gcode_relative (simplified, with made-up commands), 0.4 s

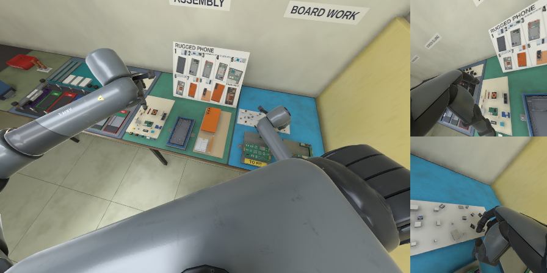R 363 -512 36, 0 1 -100, 22 -98 -1, 4, tips 17 32 107, 25 60 109, 6 44 75, -13 41 67. L 582 78 268, 0 0 -100, -100 0 0, 96, tips 17 13 122, 29 -106 123, 6 -107 125, -18 -107 121. Base. Camera 111 -22 676, 45 -16 -88, -34 -94 0

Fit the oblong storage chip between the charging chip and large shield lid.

T1 G91 G1 X16.3 Y-30.2 Z-8.4 A-0.1 B0.3 C-4.1 S3.7
